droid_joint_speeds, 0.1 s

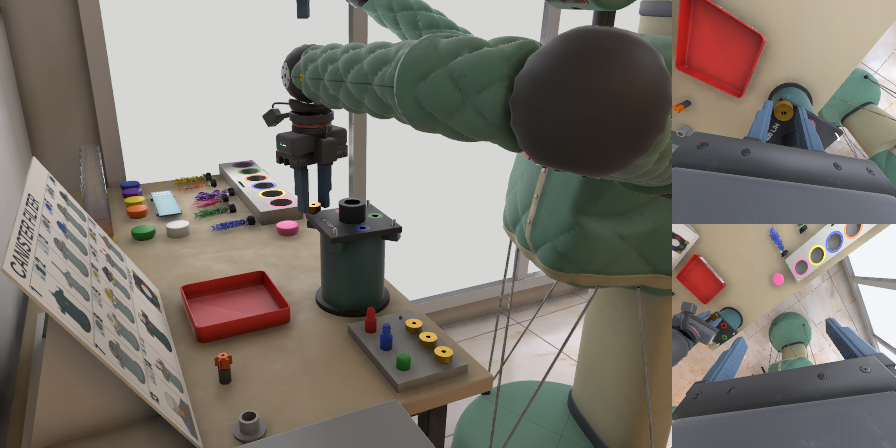R joints 127 41 -88 107 -55 105 -104, 609 -123 458, 0 0 -100, -9 -100 0, 110. L joints 115 49 -104 124 106 -86 16, 617 166 166, 0 0 -100, -83 -55 0, 32. Torso joints 465. Base. Camera 674 1056 481, -10 -92 -37, -99 11 -1

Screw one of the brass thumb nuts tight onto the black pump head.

[0.00, 0.00, 0.00, -0.01, 0.00, 0.01, 0.00, 0.00, 0.11, -0.02, -0.12, 0.00, 0.04, 0.07, 2.04, 0.71, -0.004, 0.000, 0.000, 0.00]
